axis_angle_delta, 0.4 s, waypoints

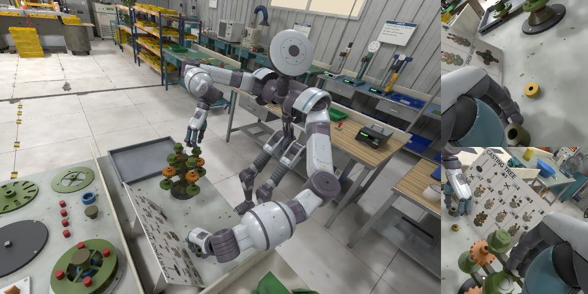R 680 -9 1057, 2 2 -100, 91 42 2, 35, tips 22 31 152, 34 87 154, 9 86 154. L 859 360 789, 0 -1 -100, -26 97 -1, 28, tips 21 -33 153, 33 -82 154, 9 -81 155. Base. Camera 1133 719 1643, -53 -63 -57, -81 57 12

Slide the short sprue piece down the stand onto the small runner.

right position: -0.7 -10.0 0.3; rotation: -0.26 0.11 -0.96 2.4; gripper: 5.1; thumb: 0.0 -0.9 0.1; index: 0.0 0.6 0.0; middle: 0.0 0.7 0.0
left position: -0.3 -3.5 8.7; rotation: 0.00 -0.02 1.00 7.8; gripper: 0.9; thumb: 0.3 -3.1 -1.1; index: -0.2 1.5 -0.5; middle: -0.2 1.5 -0.6
base: 0.0 0.0 0.0
